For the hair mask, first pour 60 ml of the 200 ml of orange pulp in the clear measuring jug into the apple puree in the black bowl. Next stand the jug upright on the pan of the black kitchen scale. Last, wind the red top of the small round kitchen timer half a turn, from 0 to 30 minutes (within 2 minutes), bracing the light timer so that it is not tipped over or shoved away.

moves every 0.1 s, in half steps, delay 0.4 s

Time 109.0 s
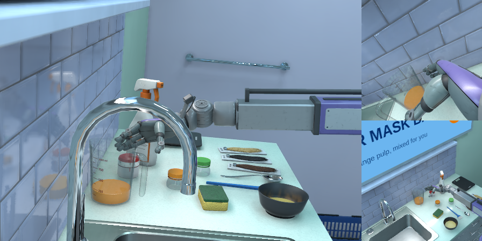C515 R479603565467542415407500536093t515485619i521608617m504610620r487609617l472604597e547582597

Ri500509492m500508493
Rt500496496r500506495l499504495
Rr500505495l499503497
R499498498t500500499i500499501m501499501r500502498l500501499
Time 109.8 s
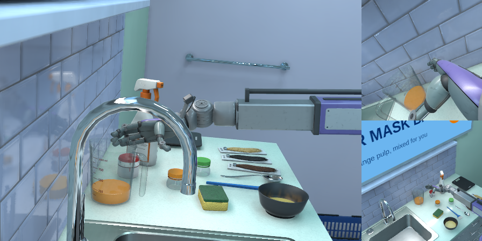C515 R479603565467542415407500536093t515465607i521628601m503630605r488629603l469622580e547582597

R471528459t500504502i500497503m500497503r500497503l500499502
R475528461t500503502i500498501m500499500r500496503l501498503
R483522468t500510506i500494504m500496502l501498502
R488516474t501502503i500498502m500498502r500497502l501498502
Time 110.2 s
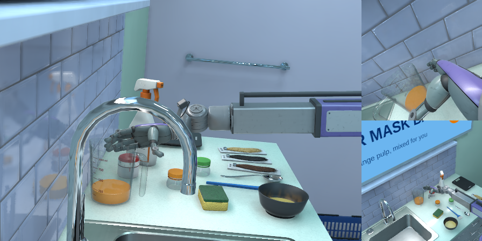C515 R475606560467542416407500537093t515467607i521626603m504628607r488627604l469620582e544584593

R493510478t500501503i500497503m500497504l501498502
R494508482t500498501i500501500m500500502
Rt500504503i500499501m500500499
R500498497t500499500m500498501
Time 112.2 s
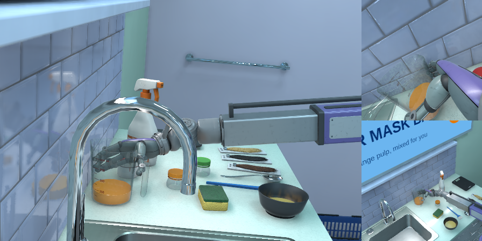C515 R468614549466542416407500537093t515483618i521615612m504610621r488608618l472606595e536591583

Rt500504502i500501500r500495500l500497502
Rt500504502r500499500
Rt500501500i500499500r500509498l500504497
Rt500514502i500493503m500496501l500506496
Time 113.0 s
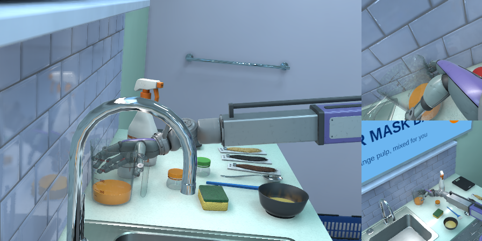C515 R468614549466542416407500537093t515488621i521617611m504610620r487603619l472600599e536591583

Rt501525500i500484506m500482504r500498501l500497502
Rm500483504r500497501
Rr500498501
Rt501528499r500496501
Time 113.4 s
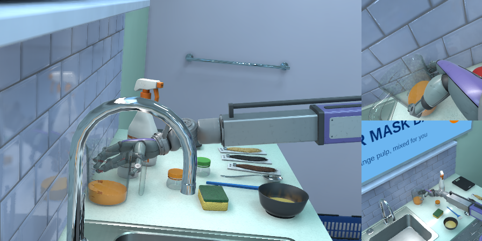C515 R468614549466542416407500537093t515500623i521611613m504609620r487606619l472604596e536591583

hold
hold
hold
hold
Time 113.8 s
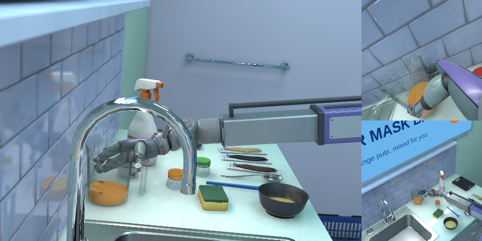C515 R468613549466542416407500537093t515498623i521609615m504607622r487603620l472601598e536591583

R501496502t501530499i500488504m500486502r500500501
R501486502e500490500
R501470502r500498501e500474500
R503454500e502458499
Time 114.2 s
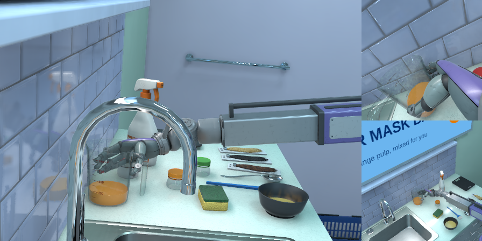C515 R468614549466542416407500537093t515498623i521608615m504606622r487601620l472601598e536591583

R504454502e500458500
R503464500t507529499i501491502r500497501
hold
R501492502
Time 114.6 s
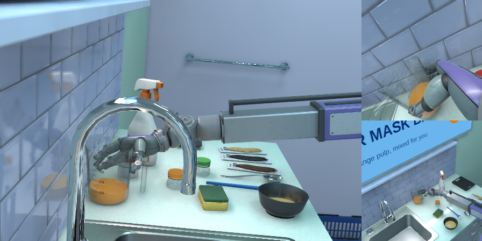C515 R468611549466542416407500537093t512499623i521608616m503607622r487602621l472601598e536589583

Rt508529499i500492502
hold
hold
R517494499
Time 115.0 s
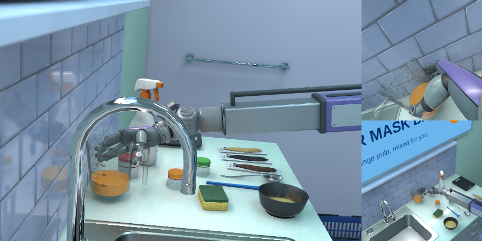C515 R468605549466542416407500537092t511499623i521606616m503606622r487602621l472601598e536583583

R533494497t508530499i499493502m500488502r499497501
R548494496
R553494497t504525498i500492502m501486501r500496501l500499501
R548496496t499513496i500489505m501490499r501503499l500497502
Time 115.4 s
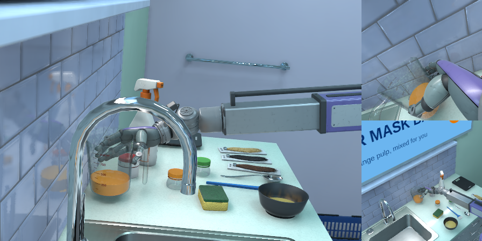C515 R468605549466542416407500537092t513499623i521606616m504605622r487602621l472601598e536583583

R538498496t497498499i500493504m501495499l500494503
R522500498t497497499i500493503m500496499l500493504
Rt498481501i501498501m500500499r500504498
R503498500t498485501i501496501m500497500r500500499l500501500
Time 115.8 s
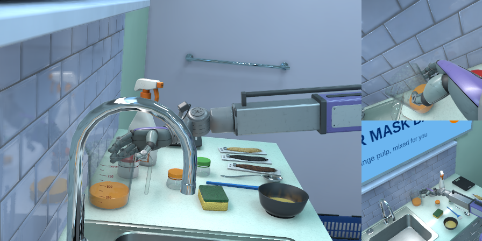C515 R477605548466542416407500538055t519526622i520598618m504593624r487598622l472601599e544583582

Rt499490500i500495500m500495500r500498499l501500500
Rt500497500r500496500l501497501
Ri500495500m500495500r500496500
Ri500493500m500495500r500496500
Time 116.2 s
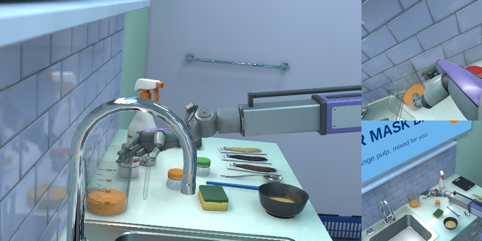C515 R481605548466542416407500537053t516522621i521591622m504589623r487603620l472594602e549583582

Ri500492500m500495500r500496500
Ri500493500m500495500r500496500
Rt500495500i500494500m500495500r500496500
Ri500495500m500495500r500496500
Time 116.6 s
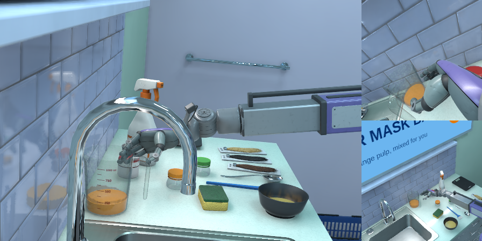C515 R480605548466542416407500537057t515511622i521584623m504583623r487599620l473591603e549583582

Ri500496500m500495500r500496500
Ri500496500m500495500r500496500l499504499
Ri500497500m500495500r500496500
Ri500497500m500495500r500496500l500503499
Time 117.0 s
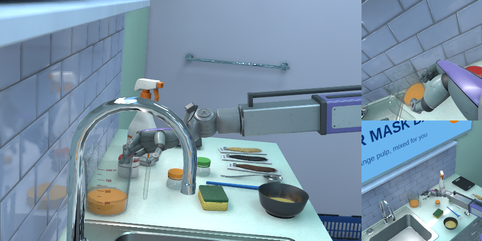C515 R480605548466542416407500537051t515510622i521576623m504577623r487594620l473591603e549583582

Ri500497500m500495500r500496500
Ri500497500m500495500r500496500
Ri500497500m500495500r500496500
Ri500497500m500495500r500496500
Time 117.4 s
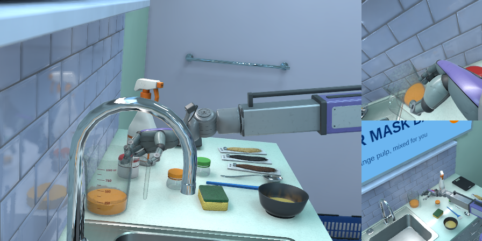C515 R480605548466542416407500537049t515506622i521571623m504570623r487589620l472594602e549583582

Ri500496500m500495500r500496500
Rm500495500r500496500
Ri500496500m500495500r500495500
Ri500496500m500495500r500495500
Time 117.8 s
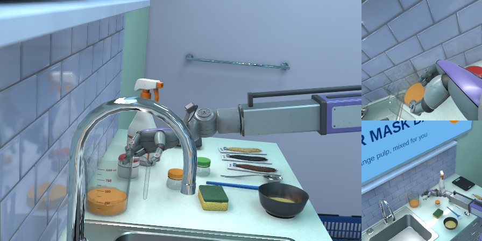C515 R480605548466542416407500537044t515506622i521567623m504564623r488584620l472595602e549583582

Ri500496499m500495500r500495500
Ri500496499m500495500r500494500
Rm500495500r500494500
Ri501500500m500497500r500494500
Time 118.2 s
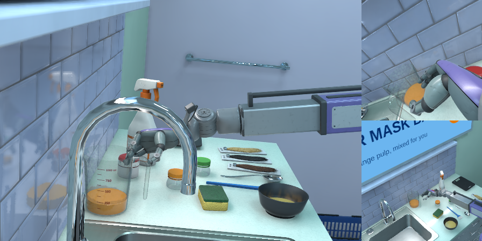C515 R480605548466542416407500537039t515506622i521563623m504558623r488579620l472595602e549583582

Rr500494500
Rr500494500
Ri500501500r500494500
Rr500494500
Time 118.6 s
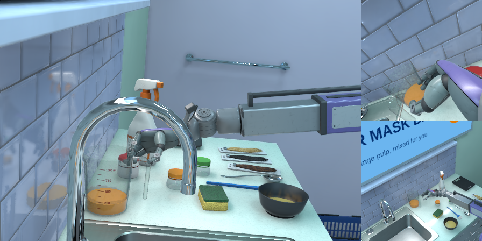C515 R480605548466542416407500537034t515506622i521559622m504552623r488571620l472595602e549583582

Rt500511500i499500500m500497499r500492500
Rt500501500i500504501m499500500r500498500l500499500
Rt500503500i500501501m500501500r500497500l500496502
Rt500503500i500499500r500495500l500498501
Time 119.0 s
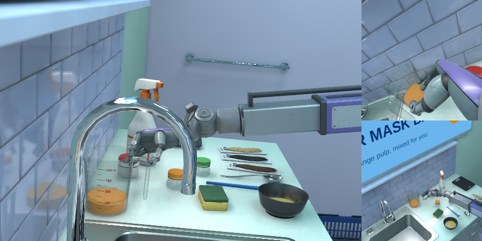C515 R480605548466542416407500537034t515506622i522559622m504551623r488565620l472595602e549583582

Rt500504500r500494500l500500501
Rt500505499i500497499r500494499l500498501
Rt500506500l500496501
Rt500506500r500498500
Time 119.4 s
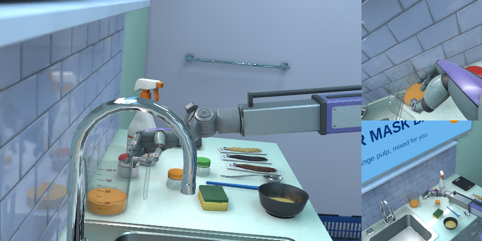C515 R480605548466542416407500537031t515510622i521562623m504551623r488559620l472592603e549583582

Ri500502500r500499500l500497501
Rt500506500i500502501l500502500
Rt500507500i500502501
Rt500507500i500506501l500499500
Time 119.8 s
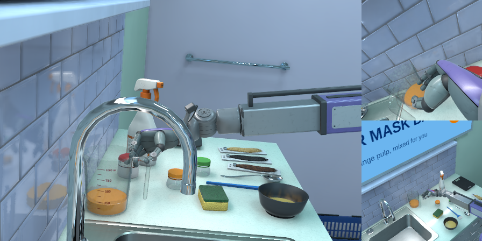C515 R480605548466542416407500537022t515517622i521558622m504551623r488552619l472589604e549583582

Rt500507500l500497501
Rt500507500
Rt500506500l501500500
Rt500506500l500499501
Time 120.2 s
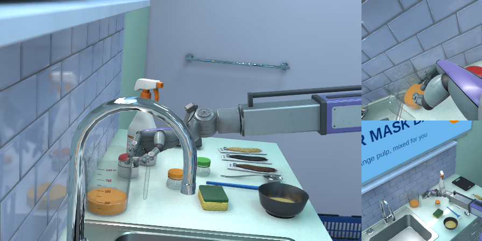C515 R480605548466542416407500537017t515524622i521561622m504551623r488552619l472590604e549583582

Rt500505500l500498501
Rt499505500
Rt499505500l500496501
Rt500505500l500496501
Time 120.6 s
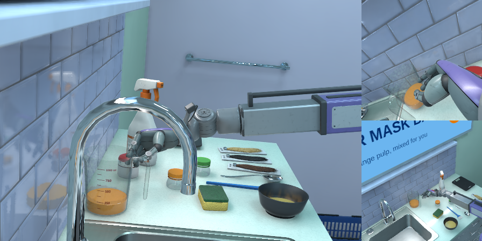C515 R480605548466542416407500537011t516532622i521566623m504551623r488552619l472587605e549583582

Rt500502500m500502500r500502500l500496501
R507498502500504497500t500499499i500492498m500506500r500506500l500479502
R515500503502510493500
R522498503503516490500t500495500i500497499m500507500r500507500l500488501
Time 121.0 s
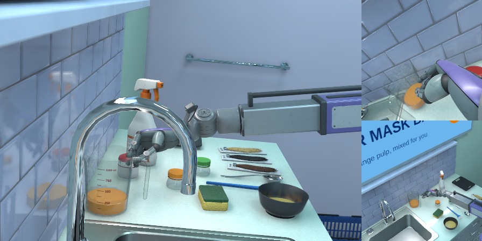C515 R480605548466542416407500537005t515538622i521566623m504551623r488552619l472584606e549583582

R526494505504520489500i500501500m500504500l501496500
R527492502504522489500t500494500i500505501m500506500r500506500l500504500
R524492499504522489500t500497500i500503501m500503500r500503500l500502500
R521494494504520489500t500495500i500504501m500505500r500505500l500504500
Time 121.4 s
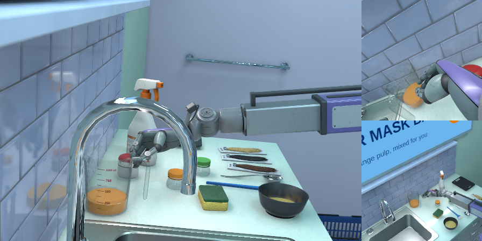C515 R482605548464544418409503541004t515538621i521559622m504557623r488557619l472565608e550582581

R519498493505518491500t500497500i500504500l501501500
R520500490504518492500t500496500i500503500m500504500r500504500l501502500
R520498490504520492500i500504500
R521498488502520493500t500496500m500503500r500503500l500503500
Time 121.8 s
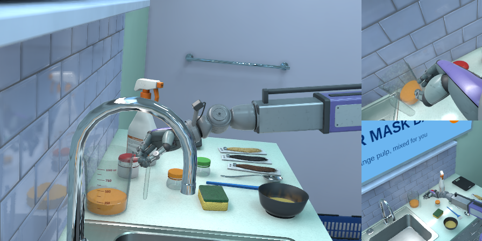C515 R486605548457549424415507553014t515533622i521563622m504562623r488563619l472566608e557578575

R523500487504522495500i500503500l500503500
R523502484504522495500t500496500i500503500m500503500r500504500l500504500
R522502483503524498500m500503500l500504500
R521506481503526498500t500496500i500503500m500504500r500504500l500504500
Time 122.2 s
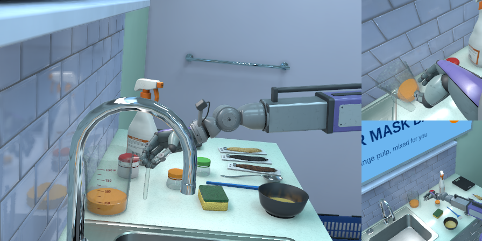C515 R490605547450554433425511565023t515529622i521567623m504567623r488567619l473568608e562575568

R523508480504530499500t500494500i500505500m500506500r500506500l500506499
R520510477506532501500t500491500i500508500m500508500r500508500l500508499
R517512477505534504500t500492500i500508500m500508500r500507500l500507499
R513516475506538505500m500505500r500505500
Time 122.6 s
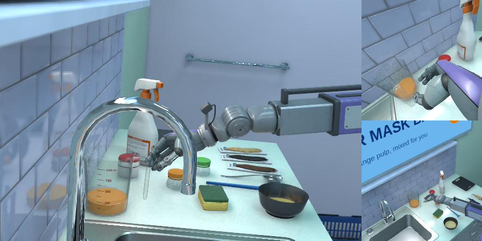C515 R493606544443557441434512574030t515525622i521570623m504570623r488571619l472572608e566574559

R511518471505540506500
R510518470506540508500
R507518469506538511500
R493520475506528511500
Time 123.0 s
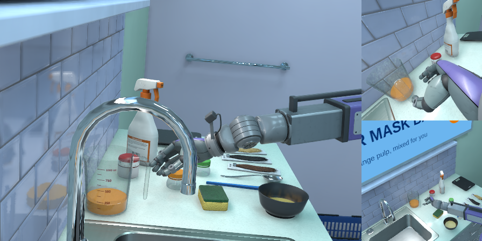C515 R497608540430558459454508589048t514516622i521579623m504579623r488579619l472581607e570576547

R470526480503516508500t501499500i500499500
R456524489502508503500t501500500m500499500r500499500
R457518493t500499500m500499500
R465510497t500500501i500498500l500499500
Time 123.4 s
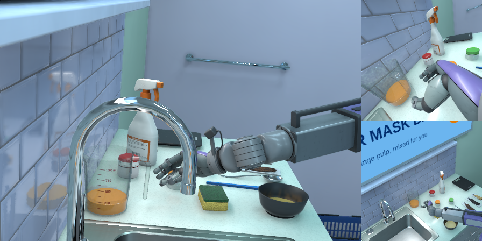C515 R498612534418555481479502598050t514515622i521580623m504581623r487581619l472582606e569582530

R470506498t500505500i500496500m500499500r500499500
R480502497t500501500i500499500
Rt500502499i500499500m500499500
Rt500499500i500502500
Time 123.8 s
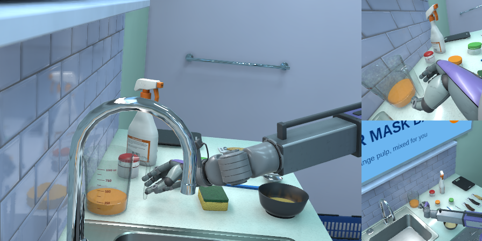C515 R490616532416553487484500599050t515515622i521580623m504580623r488581619l472582606e561588523

hold
hold
R502498499t500501500i500498500m500498500r500498500l500496501
R503498498t500504500i500495500m500495500r500495500l500494501
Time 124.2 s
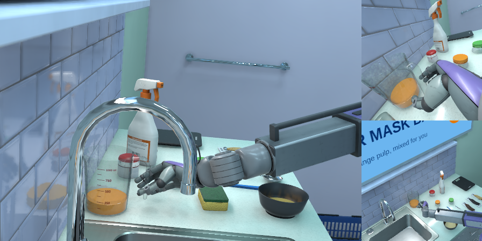C515 R486618531416553487484500599046t515517622i521577623m504579623r488580619l472581606e557589522

R503498498r500495500l500491501
Rt500504500i500495500m500495500r500495500l500498500
Rt500503500i500496500m500495500r500495500l500497500
Rt500503500i500496500m500495500r500495500l500495500
